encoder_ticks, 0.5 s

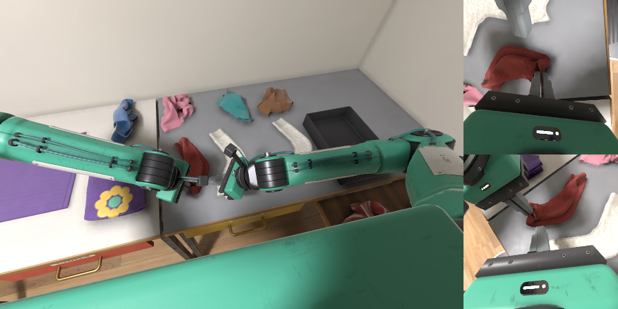R joints 55 46 -90 134 24 -47 41, 426 -22 867, 40 65 -64, 86 -51 1, 0. L joints 94 28 -123 127 53 -59 -8, 441 67 837, 27 -16 -95, -82 48 -31, 4. Torso joints 631. Base. Head -12 54. Camera 126 -16 1412, 57 -12 -81, -21 -98 0
2670,2576,1029,3568,2325,1515,2513,0,3123,2369,648,3498,2648,1375,1952,4,631,0,0,2048,1910,2662

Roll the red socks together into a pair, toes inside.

2680,2584,1030,3562,2341,1527,2504,1,3165,2288,680,3338,3061,1321,1699,5,631,0,0,2048,1910,2662
